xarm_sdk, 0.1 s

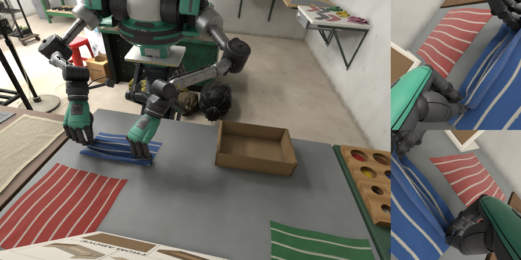R 594 -42 835, 1 -1 -100, 94 35 0, 0, tips 16 38 126, 22 52 126, 4 52 126, -13 47 121, -28 49 109. L 606 144 833, 1 0 -100, -89 45 -1, 0, tips 15 -40 126, 21 -52 126, 3 -51 126, -13 -47 121, -28 -49 109. Base. Camera 1071 385 1357, -76 -10 -65, -18 98 5
right.set_servo_cartesian([594.5, -42.0, 834.7, 179.8, 1.0, 110.4])
right.set_gripper_position(0)
right.move_thumb(15.6, 37.6, 125.7)
right.move_index(22.3, 52.2, 126.2)
right.move_middle(3.9, 52.5, 126.2)
right.move_ring(-12.7, 46.6, 121.5)
right.move_little(-27.7, 49.1, 109.2)
left.set_servo_cartesian([606.4, 144.5, 832.7, -179.2, 0.1, -116.7])
left.set_gripper_position(0)
left.move_thumb(14.9, -40.1, 125.8)
left.move_index(21.1, -52.0, 126.1)
left.move_middle(3.3, -51.0, 125.7)
left.move_ring(-13.0, -46.8, 121.2)
left.move_little(-27.6, -49.0, 109.4)
base.move(0.0, 0.0, 0.0)

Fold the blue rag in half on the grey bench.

right.set_servo_cartesian([585.0, -40.2, 830.3, 180.0, 1.0, 110.4])
right.move_thumb(16.2, 57.9, 118.2)
right.move_index(20.3, 40.6, 121.6)
right.move_middle(3.8, 47.0, 123.9)
right.move_ring(-12.7, 47.4, 121.4)
right.move_little(-27.8, 49.8, 109.2)
left.set_servo_cartesian([597.0, 146.3, 829.3, -179.4, 0.2, -116.7])
left.move_thumb(16.4, -59.6, 119.0)
left.move_index(19.9, -40.2, 122.2)
left.move_middle(4.1, -45.7, 123.0)
left.move_ring(-13.0, -46.7, 121.2)
left.move_little(-27.7, -49.2, 109.4)
base.move(0.0, -0.1, 0.0)
